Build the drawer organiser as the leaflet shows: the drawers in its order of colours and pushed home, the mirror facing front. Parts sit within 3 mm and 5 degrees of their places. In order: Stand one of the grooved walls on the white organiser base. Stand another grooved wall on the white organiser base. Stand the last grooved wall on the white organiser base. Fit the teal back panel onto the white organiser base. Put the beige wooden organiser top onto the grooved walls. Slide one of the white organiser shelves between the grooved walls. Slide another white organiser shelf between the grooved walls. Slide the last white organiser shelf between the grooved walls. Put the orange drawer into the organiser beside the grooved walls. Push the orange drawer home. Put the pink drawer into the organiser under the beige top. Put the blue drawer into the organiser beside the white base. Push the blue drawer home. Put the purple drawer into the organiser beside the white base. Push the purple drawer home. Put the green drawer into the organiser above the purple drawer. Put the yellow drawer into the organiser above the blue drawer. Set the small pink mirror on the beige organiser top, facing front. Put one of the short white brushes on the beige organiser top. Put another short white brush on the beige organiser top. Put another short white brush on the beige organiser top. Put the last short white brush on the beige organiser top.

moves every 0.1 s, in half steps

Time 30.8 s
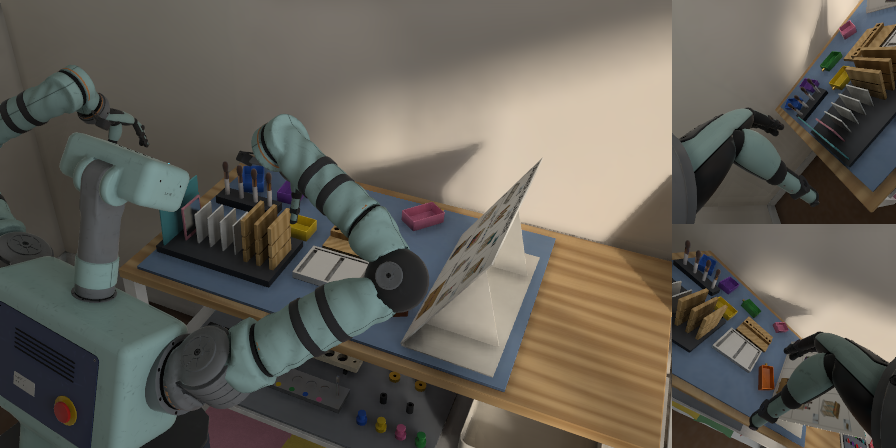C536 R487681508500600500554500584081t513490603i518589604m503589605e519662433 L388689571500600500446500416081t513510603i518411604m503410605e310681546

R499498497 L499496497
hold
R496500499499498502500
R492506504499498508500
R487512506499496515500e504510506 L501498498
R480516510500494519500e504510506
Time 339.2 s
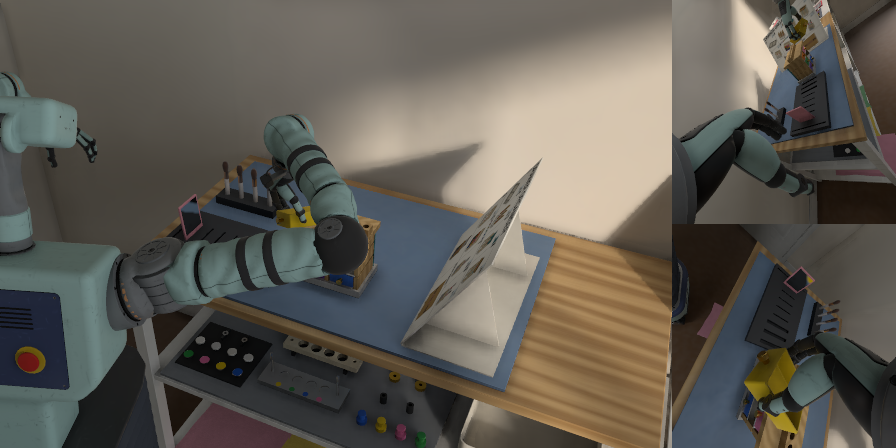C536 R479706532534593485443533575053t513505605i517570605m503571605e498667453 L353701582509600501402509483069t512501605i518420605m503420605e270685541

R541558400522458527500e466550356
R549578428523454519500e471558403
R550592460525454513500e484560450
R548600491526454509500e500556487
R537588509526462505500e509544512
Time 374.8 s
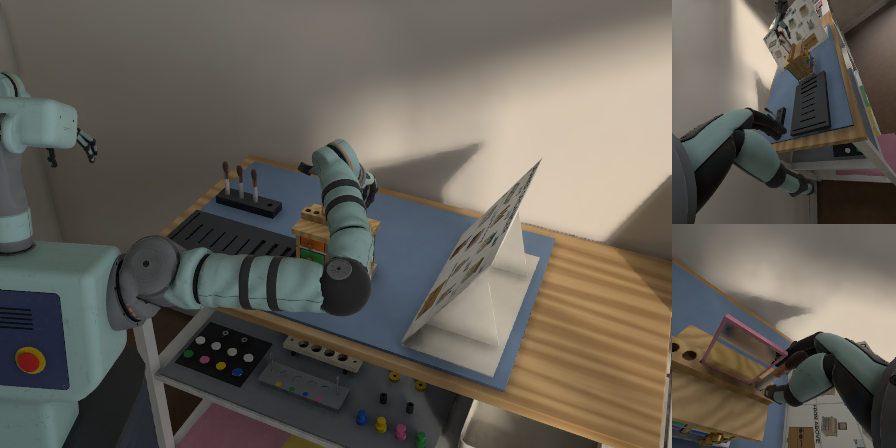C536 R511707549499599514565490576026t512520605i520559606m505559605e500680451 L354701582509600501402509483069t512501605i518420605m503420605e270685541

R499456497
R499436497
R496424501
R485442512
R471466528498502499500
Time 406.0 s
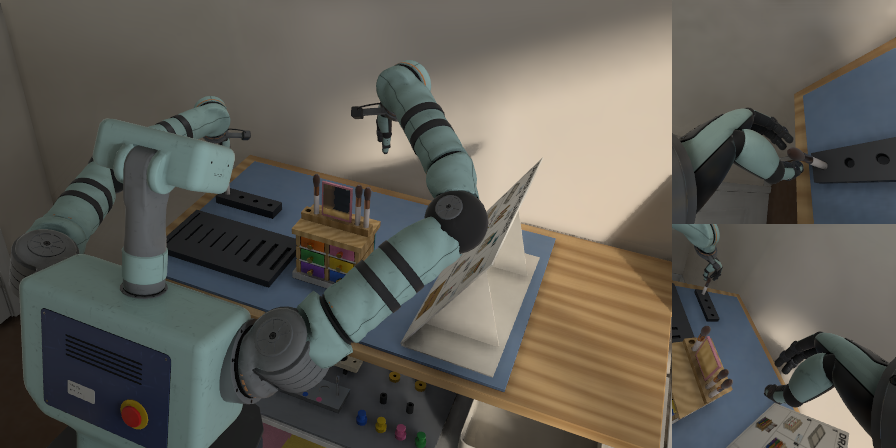C536 R523668545499600509499491600026t513520604i520559605m505559605e540648449 L429731631500600499509499400026t513480604i520441605m505441605e385688548

L498540495e509516499
L498538495e511516500
L498526495
L499516496
L499506496
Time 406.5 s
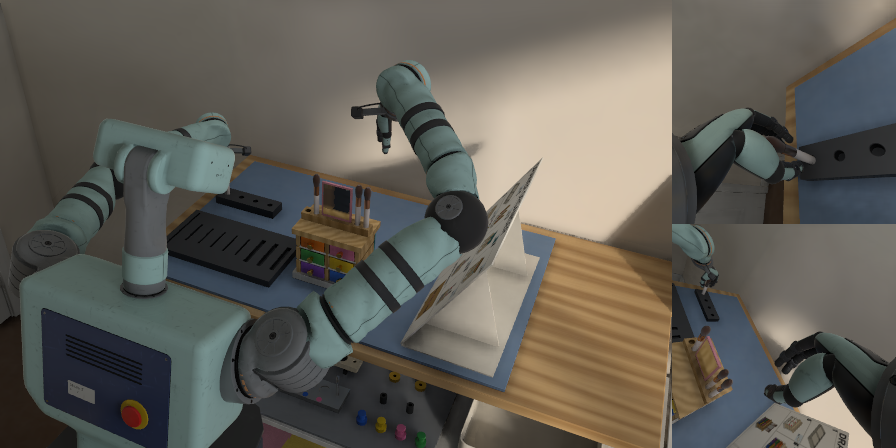C536 R523668545500600509499491600026t513520604i520559605m505559605e540648449 L429740631500600499508499400026t513480604i520441605m505441605e385691548

hold
hold
hold
Lt500496501i500504501m500505500
hold
Lt500496500i500505500m500505500
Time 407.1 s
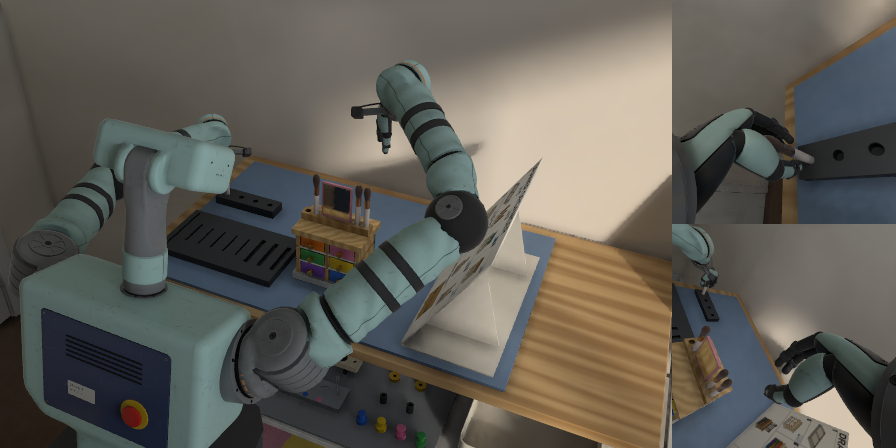C536 R523668545499600509499491600026t513520604i520559605m505559605e540648449 L429741630500600499508499400021t513478605i520444606m505444606e385691548

Lt500495500i500507500m500506500
Lt500494500i500507500m500505500
Li500506500m500506500
Lt500495500i500507500m500506500
Li500506500m500506500
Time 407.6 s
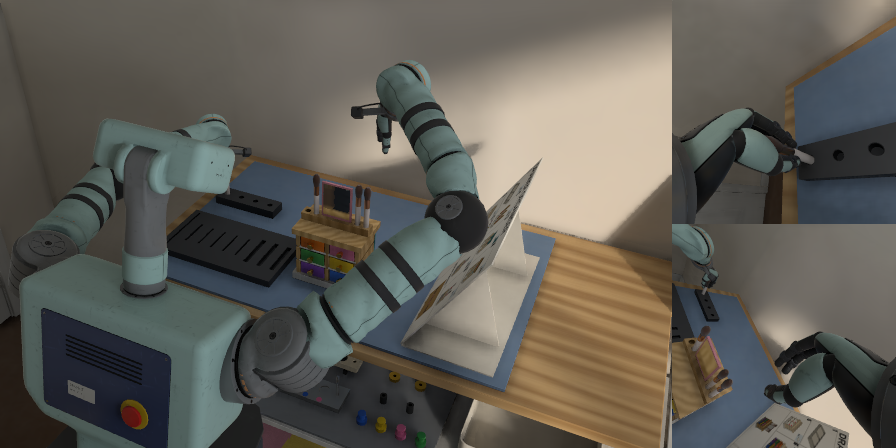C536 R523668545500600509499491600026t513520604i520559605m505559605e540648449 L429741630500600499508499400007t513472605i521452606m505452606e385691548

Lt500499500i499502499m500506500
Lt500494498i499505498m500502499
Lt501487496i498508497m500503497
Lt502480492i498508496m499505496
Lt504479492i498507496
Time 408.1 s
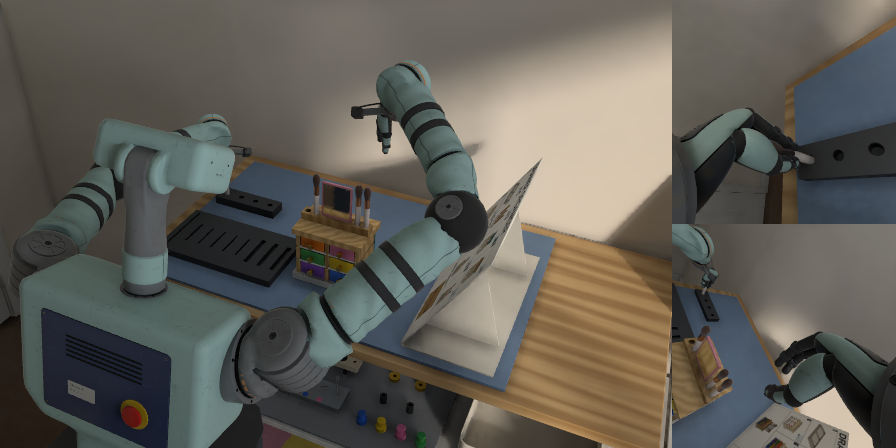C536 R523668545499600509499491600026t513520604i520559605m505559605e540648449 L429741630500600499508499400003t511472605i520456606m505455605e385691548

L498490495i498506497
L498482495t505482493i498508496
L498474495t504484494i497511495m500506496
L498468495t503487495i496514494m500505497
L501464490
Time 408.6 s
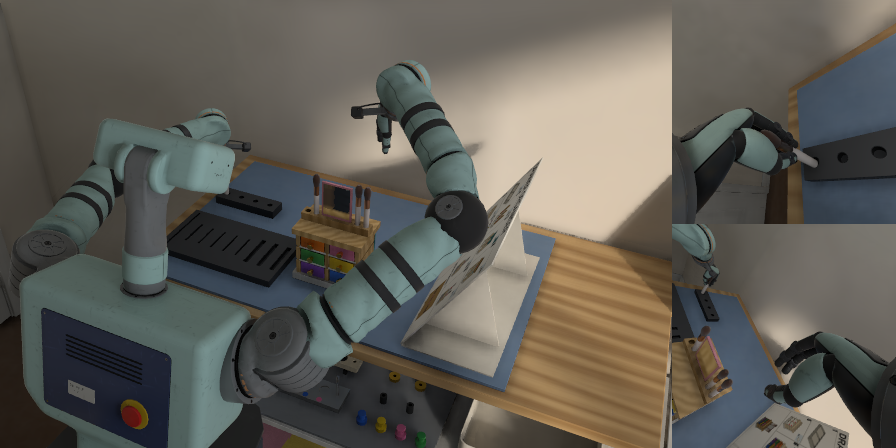C536 R523668545500600509499491600026t513520604i520559605m505559605e540648449 L429737630500600500508500400000t512467603i522452606m504457603e384689548

L509462480501502498500t504487495m501502499
L524452462500506494500
L541436442499508491500i496513495m500502500
L554428426499508491500
L562432414499508491500e492464497
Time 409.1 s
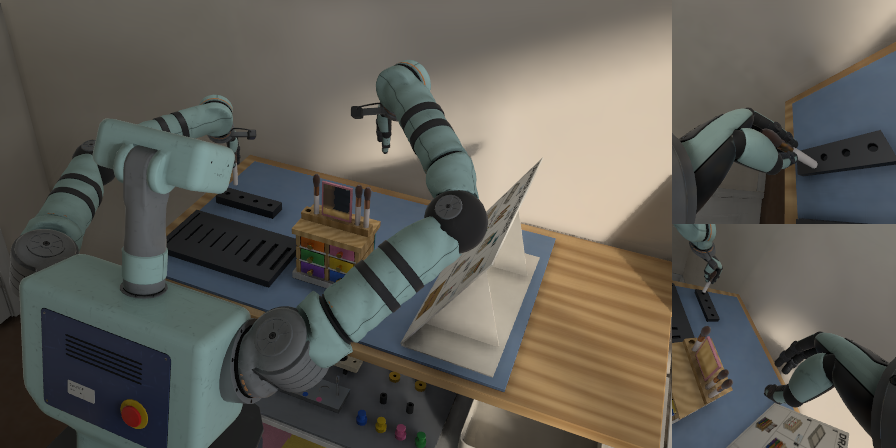C536 R523668545499600509499491600026t513520604i520559605m505559605e540648449 L437724621505600500504500400000t512467603i522452607m505458603e377682548

L569436407499510491500i495515494m500501500e501464496
L572442404500510489500e506466494
L572446404498510489500i496514494e517472495
L572448402497510490500e525476494
L572454402499510491500e534472493
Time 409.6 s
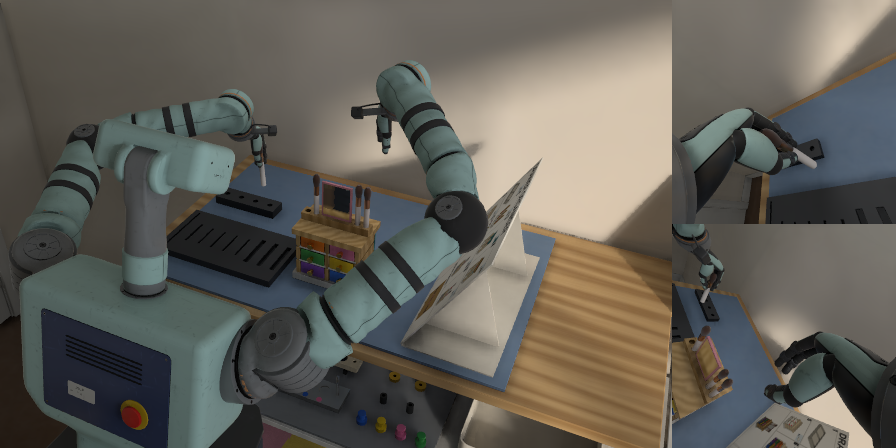C536 R523668545499600509499491600026t513520604i520559605m505559605e540648449 L458707593515599499494500400000t512467604i521452607m504459603e378673546

L575456401499510491500e539472491
L573466401499510491500m501499500
L572480404500510489500
L559492421499508491500
L538504446498506493500
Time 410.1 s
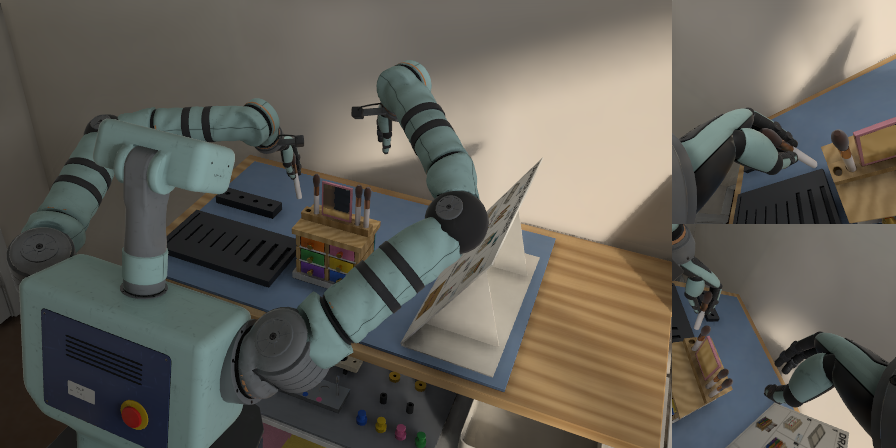C536 R523668545499600509499491600026t513520604i520559605m505559605e540648449 L476700569523597498486501401000t513467603i521451607m505458603e389666544

L519506469t503490497i496514495m500498501
L505502487t502491497m500497501
Lt502492497i496513495
Li496514495m500497502
L498496499
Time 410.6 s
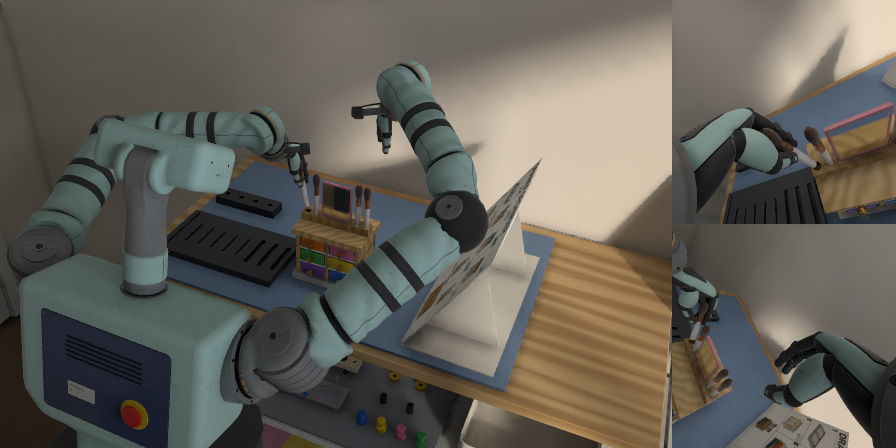C536 R523668545499600509499491600026t513520604i520559605m505559605e540648449 L481701563525597497484501401000t513467604i521451607m505458603e391667543

L498500499499502496500
L495506496498502489500
L495506496496502486500
L497502497
hold
